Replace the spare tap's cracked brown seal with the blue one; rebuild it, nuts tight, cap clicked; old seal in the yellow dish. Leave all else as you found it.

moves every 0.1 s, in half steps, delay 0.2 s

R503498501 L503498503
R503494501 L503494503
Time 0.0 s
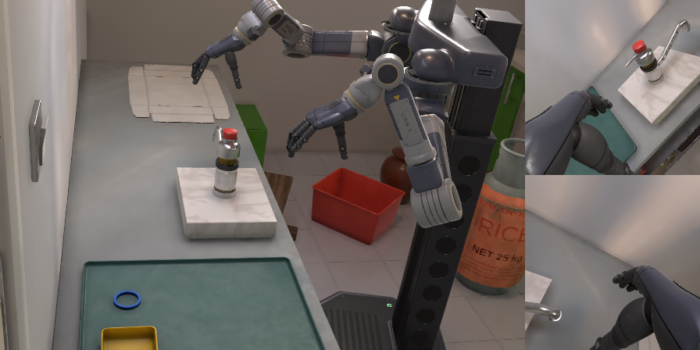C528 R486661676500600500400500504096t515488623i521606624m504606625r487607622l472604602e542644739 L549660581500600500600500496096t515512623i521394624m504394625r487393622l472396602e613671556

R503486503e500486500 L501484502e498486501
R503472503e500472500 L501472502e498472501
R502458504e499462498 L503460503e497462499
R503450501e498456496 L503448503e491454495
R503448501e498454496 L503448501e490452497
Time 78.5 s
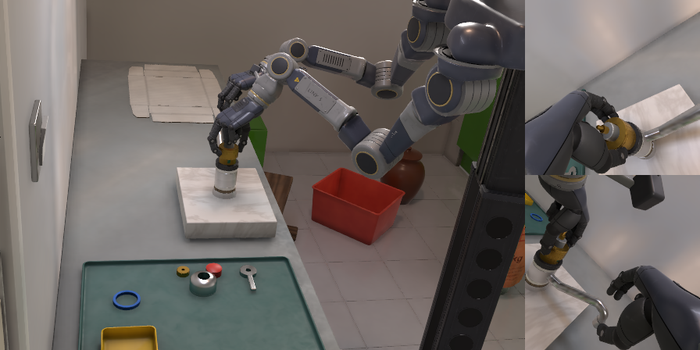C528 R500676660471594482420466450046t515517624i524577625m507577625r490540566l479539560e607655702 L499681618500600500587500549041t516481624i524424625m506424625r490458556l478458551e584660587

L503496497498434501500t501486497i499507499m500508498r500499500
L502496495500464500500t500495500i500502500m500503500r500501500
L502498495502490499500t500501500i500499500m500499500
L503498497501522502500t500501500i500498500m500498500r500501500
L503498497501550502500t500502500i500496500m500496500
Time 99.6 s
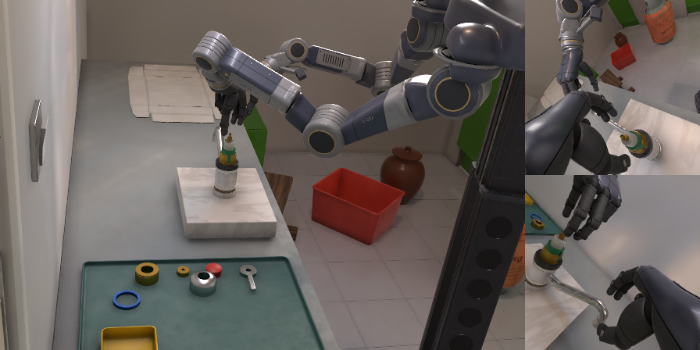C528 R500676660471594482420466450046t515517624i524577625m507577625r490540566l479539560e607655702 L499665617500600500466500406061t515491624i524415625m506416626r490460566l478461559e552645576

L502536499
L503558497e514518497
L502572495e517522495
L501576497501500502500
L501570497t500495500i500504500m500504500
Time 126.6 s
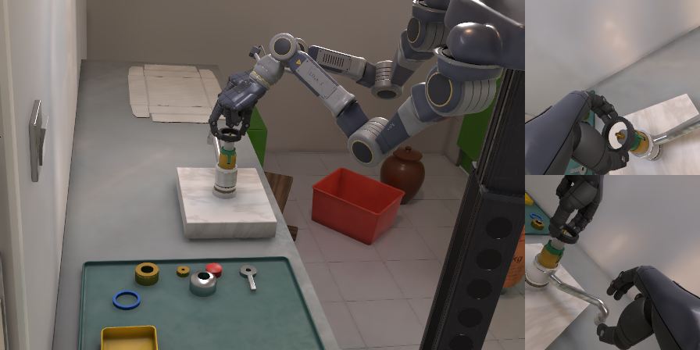C528 R500676660471594482420466450046t515517624i524577625m507577625r490540566l479539560e607655702 L499668617500600500590500544049t516485624i524421625m507421625r490457556l478458551e581655592

L478498399500488500500
L474516385500486500500
L476532382500484500500e494524466
L477546386500484500500e498524464
L476554389500486500500e499524461
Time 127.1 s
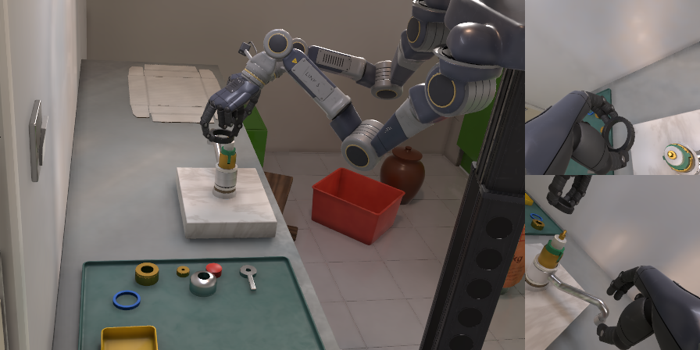C528 R500676660471594482420466450046t515517624i524577625m507577625r490540566l479539560e607655702 L494664596500600500585500552049t516485624i524421625m507421625r490457556l478458551e577657587

L476556389500486500500
L476556389500484500500t500479497i499511499
L476558389500484500500
L477558391501484502500
L477558391499484503500
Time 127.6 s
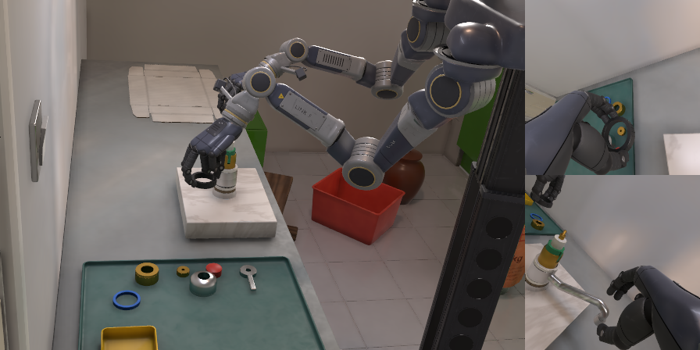C528 R500676660471594482420466450046t515517624i524577625m507577625r490540566l479539560e607655702 L487678566501600500577499564049t515485624i524421625m507421625r490457556l478458551e576663577

L477556391498486501500
L476556389500486500500
L476556389501484502500
L476554395499486503500
L480550404498488501500
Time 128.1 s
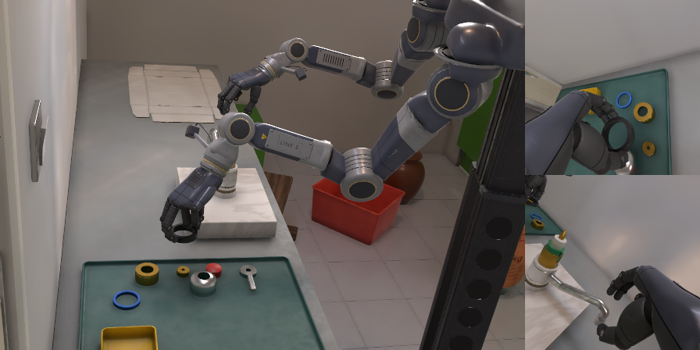C528 R500676660471594482420466450046t515517624i524577625m507577625r490540566l479539560e607655702 L480694536501600500567499574049t514486624i524421625m507421625r490457556l478458551e572665567

L485544426498490501500
L490540454499492503500
L495546476
L500556489
L501554497500500500500e498500496
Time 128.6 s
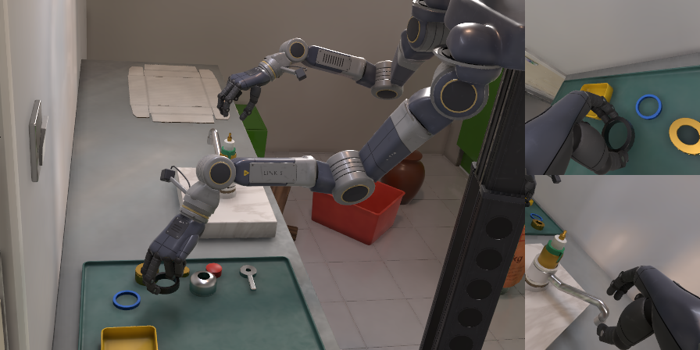C528 R500676660471594482420466450046t515517624i524577625m507577625r490540566l479539560e608655702 L475708514500600500559500581049t514486624i524421625m507421625r490457556l478458551e565664560

L502540499t502480496m500510498
L501520502t501490499i499505499m500505499
L502508499t500501500i500499500m500499500
Lt500501500i500498500m500498500
Lt500502500i500497500m500497500
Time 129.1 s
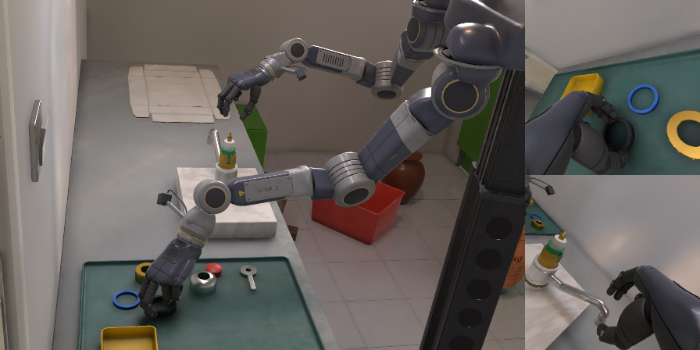C528 R500676660471594482420466450046t515517624i524577625m507577625r490540566l479539560e607655702 L474720512500600500558500581050t514486624i524421625m507421625r490457556l478458551e565664558

Lt500503500i500496500m500497500
Lt500505500i500496500m500496500r500501502l500501502
Lt500503500r500501504l501503503
L502486499r500503505l501502505
L502464499t501501500r500501506l500501503
